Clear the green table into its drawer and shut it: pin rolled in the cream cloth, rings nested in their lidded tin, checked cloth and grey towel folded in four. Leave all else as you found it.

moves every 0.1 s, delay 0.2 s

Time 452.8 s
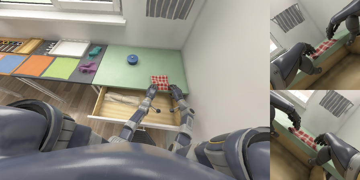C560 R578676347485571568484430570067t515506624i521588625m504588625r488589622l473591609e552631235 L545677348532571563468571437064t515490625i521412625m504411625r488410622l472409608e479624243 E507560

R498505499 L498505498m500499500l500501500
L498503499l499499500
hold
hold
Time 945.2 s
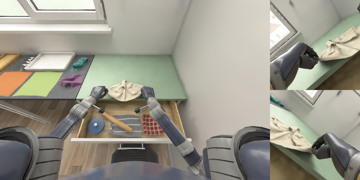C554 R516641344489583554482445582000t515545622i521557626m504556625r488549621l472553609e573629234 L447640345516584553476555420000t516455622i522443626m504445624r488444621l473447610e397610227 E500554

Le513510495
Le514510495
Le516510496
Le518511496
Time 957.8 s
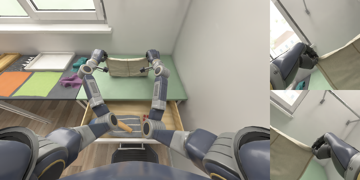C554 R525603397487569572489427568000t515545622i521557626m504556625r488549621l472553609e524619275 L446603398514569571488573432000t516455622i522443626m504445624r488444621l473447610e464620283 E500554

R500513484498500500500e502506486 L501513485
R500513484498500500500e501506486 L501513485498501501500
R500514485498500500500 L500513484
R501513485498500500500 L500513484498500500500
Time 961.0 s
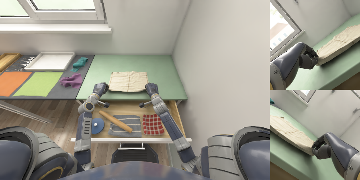C554 R524643354490580559487440579000t515545622i521557626m504556625r488549621l472553609e567631234 L446643355512580559485560421000t516455622i522443626m504445624r488444621l473447610e443631230 E500554

R500508488e512496496 L500508488498500501500e490495488
R500507488499500499500 L500507488
R499507488499500499500 L500507488499500500500
R500508488498500500500 L500507489498500500500
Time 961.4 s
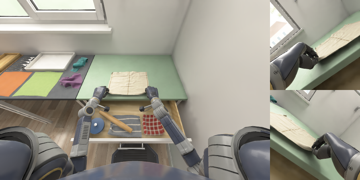C554 R524648349490581557487442580000t515545622i521557626m504556625r488549621l472553609e573629231 L446648349511581557485558420000t516454622i522443626m504445624r488444621l473447610e438629223 E500554

R500507488498500500500 L500507489
R500506489 L500506489499500500500
R500505490499500499500 L500505489499500500500
R500505490 L500504490499500500500
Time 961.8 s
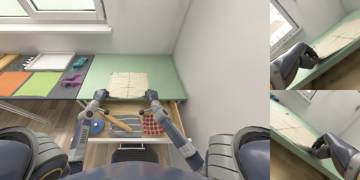C554 R524651344490583556487444581000t515545622i521557626m504556625r488549621l472553609e576627228 L446651345511583555485556419000t516454622i522443626m504445624r488444621l473447610e435627218 E500554

R500504491499500500500 L500504491
R500503491 L501503491499500500500
R500502491499500500500 L501503491
R500502491 L500502492499500501500
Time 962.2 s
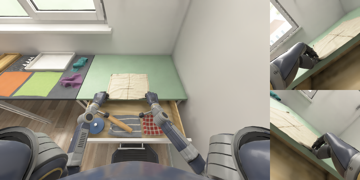C554 R524653340491583554486445582000t515545622i521557626m504556625r488549621l472553609e578626226 L446653341511583554485555418000t516455622i522443626m504445624r488444621l473447610e434625215 E500554

R500502494 L500502494
hold
hold
hold
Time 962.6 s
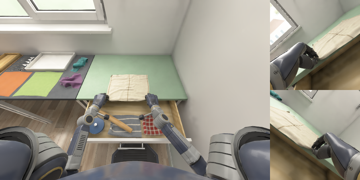C554 R524654338491584554486445583000t515545622i521557626m504556625r488549621l472553609e579626225 L446654339510584553485554417000t516455622i522443626m504445624r488444621l473447610e433624213 E500554

R500500498t502510496i500489496r500501500 L500500498t501492497i499510496l500499500
R501500497t501501499i500495498m500500499r499505500l500504500 L500500497t500500499i499505498m500499500r500498500l499496500
R501500496t500490502i500503500m500505501r499512501l500507500 L500500496t499511502i499497499m500494501r500494501l501494500
R500501496t500489503i499504500r500509500 L499501496t499512503i499496500l499492500
R500501497t500484502i499510500m500508501r500512500l499510500 L499501496t499517503i500490500m500491501r500492501l500492500
R501501497t500493501i500505500m500503500r500505500l500506500 L499501497t500508501i500494500m500496500r500496500l500493500
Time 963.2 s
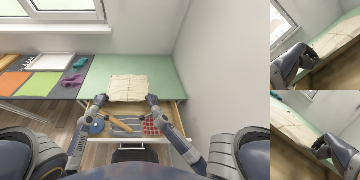C554 R524654337491584554486445583003t515540623i521557625m504559625r487556622l472558609e580625224 L446654338510584553485554417003t515460622i521443625m504442625r488441621l473442610e432624212 E500554

R501501496t500492500i500507500m500507500r500508500l500509500 L500500497t500508500i500493500m500494500r500494500l501492500
R500501496t500498500i500502500m500503500r500503500l501505500 L500501497t500502500i500498500m500497500r500497500l500495500
R500501496t500494500i500506500m500507500r500507500l501508500 L500501496t500506500i500495500m500494500r500494500l500493500
R501501497t500497500i500502500m500502500r500503500l501503500 L500501496t500503500m500496500r500496500l500496500
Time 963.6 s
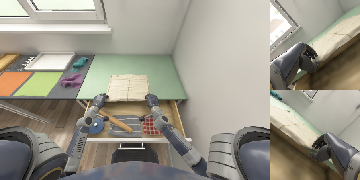C554 R525655336491584554486445583020t515529625i521565625m504564625r487564621l472566609e580625223 L445655337510584553485554417021t515471624i521435625m504435625r487435622l473434610e431623211 E500554

R501501497t500493500i500506500m500506500r500507500l500506500 L500501497t500506500i500494500m500494500r500494500l500494500
R501501497t500497500i500503500m500502500r500503500l500502500 L499501497m500497500r500497500
R501501496t500493500i500507500m500507500r500506500l500507500 L499501496t500506500i500494500m500494500r500495500l500494500
Rl500505500 Lm500496500r500496500
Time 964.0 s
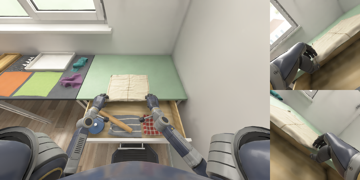C554 R525655335491584554486445583031t515524624i521570625m504570625r487571621l473572609e580624223 L445655336510584553485554417032t515476624i521429625m504429625r487429622l473427610e430622210 E500554

R500500498t500496500 L500500498
hold
R500500499
hold
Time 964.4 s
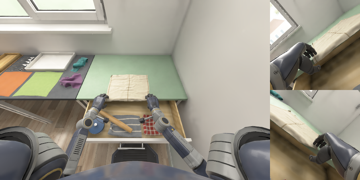C554 R525656334491584554486445583044t515518624i521576626m504577626r487576621l472579609e581624222 L445656335510584553485554417043t515482624i521424625m504424625r487423622l473421610e429621209 E500554

hold
R500499499
hold
hold
L501499499t500501500
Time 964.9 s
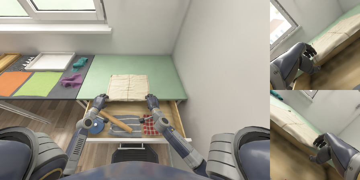C554 R525656334491584554486445583044t515517624i521576626m504577626r487577621l472579609e581624222 L445656335510584553485554417044t515482624i521423625m504424625r487423622l473421610e429621209 E500554

R500498498t500499500i500501500m500501500r500502500l500501500 L502495496499501500500t500502500i500499500m500499500r500499500l500499500
R501497497t500497500i500503500m500502500r500503500l500503500e505499502 L503491492497502501500t501503500i500498500m500497500r500497500l500497500
R501496497e505498501 L503489490496502501500
R501496497t500497500i500503500m500503500r500503500l500503500 L503490491496502501500t500503500i500497500m500497500r500497500l500497500
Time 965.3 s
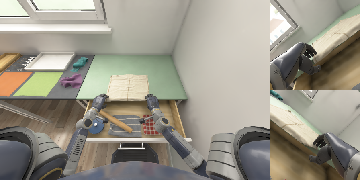C554 R525655333491584554486445583045t515517624i521577626m504577626r487578621l472579609e581624222 L446654334511585552484553417045t514483624i521423625m504423625r487423622l473421610e430621209 E500554

R500496497t500498500 L504492490496503501500t500502500
R500496497501500500500t500497500i500503500m500503500r500503500l500503500 L505494488495504501500t500503500i500497500m500498500r500498500l500498500
R500496497i500502500 L506498485494504502500t500502500
R501496497t500497500i500503500m500503500r500503500l500502500 L508501484493505503500t500502500i500498500m500498500r500498500l500498500
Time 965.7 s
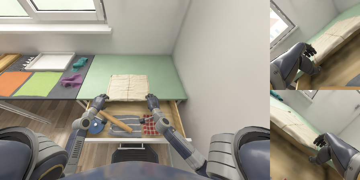C554 R525654332491583554486445582053t515513624i521581626m504581626r487581621l472584610e583623221 L448651329511589545479546414052t515487624i521420625m504420625r487419622l472417610e432620206 E500554

R501496497 L510503482492506503500
R500496497t500497500i500503500m500503500r500503500l500503500 L511504482491507503500t500502500i500498500m500498500r500498500l500498500
R500496497 L510505482491507503500
R500496498501500499500t500497500i500503500m500503500r500503500l500503500 L510505482491506503500t500502500i500498500m500498500r500498500
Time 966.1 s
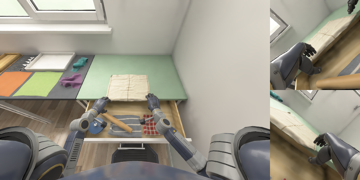C554 R525652331491583555486445582058t515510625i521584626m504584626r487584621l472586610e583622221 L451652321510594533469535412056t515489624i521418625m504418625r487417622l472414610e431619204 E500554

R501496497 L510506483491506503500
R501496497t500497500i500503500m500503500r500503500l501502499 L509508485492506502500
R500497497 L508510487494505502500
R500496497t500497500i500503500m501503500r500503500l500503499 L506512489496503502500
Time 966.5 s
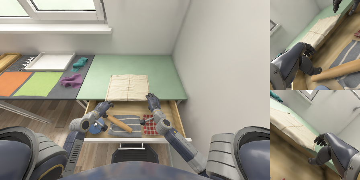C554 R526651331491583555486444582064t515508625i521586626m503586625r487587621l472589609e584622220 L455655314509597522461523411059t515490624i521416625m504416625r487416622l472414610e431619204 E500554

R500496497501500501500 L505514491497503501500
R500496497t500497500i500502500m500503500r500503500l499505498 L505515492497503501500
R501497497 L505515493497503501500
R501496497t500497500i500503500m500502500r500502500l500504499 L505515493497503502500
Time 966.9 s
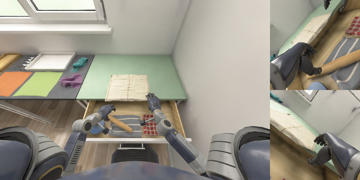C554 R526649330491582556486443581070t515504625i521590626m504590626r487590621l473590609e585621219 L458661309507599515455516412059t515490624i521416625m504416625r487415622l472414610e429618204 E500554

R500496498i500502500 L505516493497503502500
R500496498501500500500m500501500 L504515493497503501500
L502508496
hold
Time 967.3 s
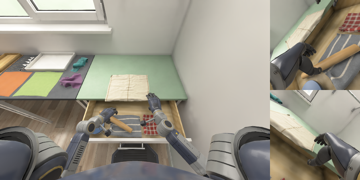C554 R526647329491582556486443581075t515502625i521592626m504592625r487592621l473594607e585620219 L460668306505599510451511414059t515490624i521416625m504416625r487415622l472414610e428618204 E500554

L500500499
hold
L500501500
L500506500499500501500
L500512500498500502500
L500515501497500502500
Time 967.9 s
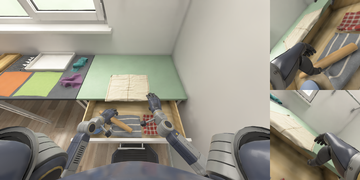C554 R526647329491582557486443581075t515502625i521592626m504592625r487592621l473594607e585620219 L460669306506599509450511414059t515490624i521416625m504416625r487415622l472414610e428617204 E500554

L500515501t500499500i500501500m500501500r500501500
L500514500498500501500
L500513500497500502500
L500512500
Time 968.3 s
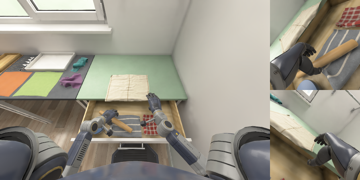C554 R526647329491582557486443581075t515502625i521592626m504592625r487592621l473594607e585620218 L460675306503600506450507414059t515490624i521416625m504416625r487415622l472414610e428619206 E500554

L499511500l500501500
L500509500
L500508499t500499500i500501500r500501500
L500507499m500501500
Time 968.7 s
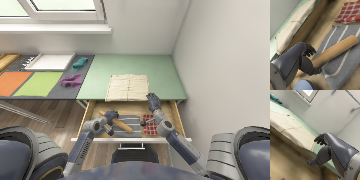C554 R526647329491582557486443581075t515502625i521592626m504592625r487592621l473594607e585620218 L459681306501600503450503413058t515490624i521417625m504417625r487416622l472414610e429621208 E500554

L500507500
L500507500
L500507500
L500504499
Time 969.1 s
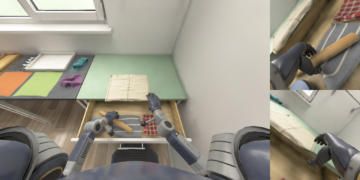C554 R526647329491582557486443581075t515502625i521592626m504592625r487592621l473594607e585620219 L460685306501600503450503413057t515489624i521417625m504417625r487417622l472415610e429621209 E500554

hold
hold
hold
Lt500495500i500505500m500505500r500505500l500503500
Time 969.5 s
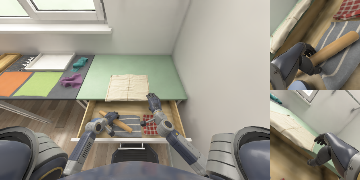C554 R526647329491582557486443581075t515502625i521592626m504592625r487592621l473594607e585620219 L460686306501600503450503413056t515489624i521417625m504417625r487417622l472415610e429621209 E500554

hold
Lt500495500i500505500m500505500r500505500l500503499
Lt500496500i500505500m500505500r500505500l500503499
Lt500496500i500505500m500505500r500505500l500504500
Lt500496500m500505500r500505500l500506500
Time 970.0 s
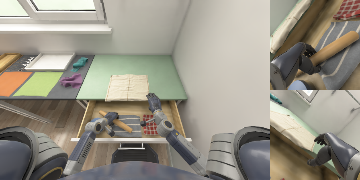C554 R526647329491582557486443581075t515502625i521592626m504592625r487592621l473594607e585620219 L460686306501600503450503413046t515484624i521423625m504423625r487422622l472419609e429621209 E500554

Lt500496500i500504500m500505500r500506500l500506500
Lt500501500i500504500m500505500r500506500l500505500
Lm500500499r500500499l500505500
Lt500493499i500501500m500502499r500502499l500505500
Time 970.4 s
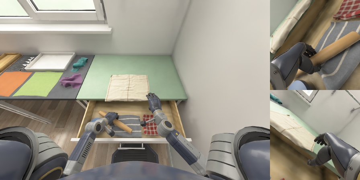C554 R526647329491582557486443581075t515502625i521592626m504592625r487592621l473594607e585620218 L460686306501600503450503413039t515482625i521428625m504429626r487429622l472426609e429621209 E500554

Lt501483497i500505499m500503499r500502499
Lt501475495i500510498m500506499
Lt502475494i500511497m500507498l500501500
Ll500501500
